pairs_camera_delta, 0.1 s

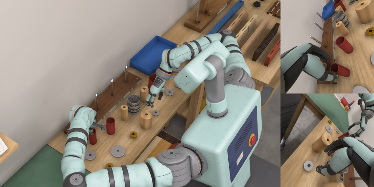R 66 34 1718, -4 69 72, -68 51 -52, 42, tips 13 12 104, 18 67 105, 4 67 105. L -190 134 1595, -3 69 72, -8 72 -69, 41, tips 13 -12 105, 18 -66 105, 4 -67 105. Base. Camera 1350, 3 -69 -72

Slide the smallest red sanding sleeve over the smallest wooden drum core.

R: position x=+7 y=+21 z=+25 rotation rx=+0.2 ry=+0.0 rz=-0.8 grip=-1 thumb thumb_x=+0 thumb_y=+0 thumb_z=+0 index index_x=+0 index_y=+0 index_z=+0 middle middle_x=+0 middle_y=+0 middle_z=+0 | L: position x=+0 y=+0 z=+0 rotation rx=+0.0 ry=-0.1 rz=+0.0 grip=-1 thumb thumb_x=+0 thumb_y=+0 thumb_z=+0 index index_x=+0 index_y=+0 index_z=+0 middle middle_x=+0 middle_y=+0 middle_z=+0 | base forward=+0 left=+0 turn_left=+0.0
